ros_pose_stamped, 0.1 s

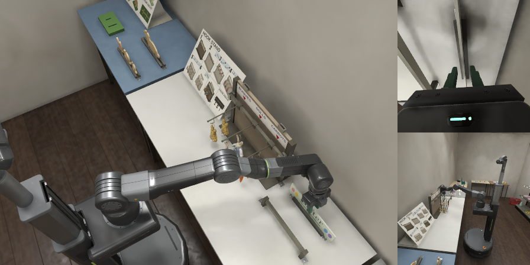R 771 -379 92, 0 -19 -98, 100 1 0, 30. Base. Camera 141 -625 1456, 24 51 -83, 87 -49 -4
pose: {position: {x: 0.7712, y: -0.3793, z: 0.0923}, orientation: {x: 0.702, y: 0.706, z: -0.067, w: 0.066}}
gripper: {position: 0.0300}
base: {forward: 0.0000, left: 0.0000, turn_left: 0.000}

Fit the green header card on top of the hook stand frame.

pose: {position: {x: 0.7707, y: -0.3837, z: 0.0729}, orientation: {x: 0.702, y: 0.706, z: -0.066, w: 0.067}}
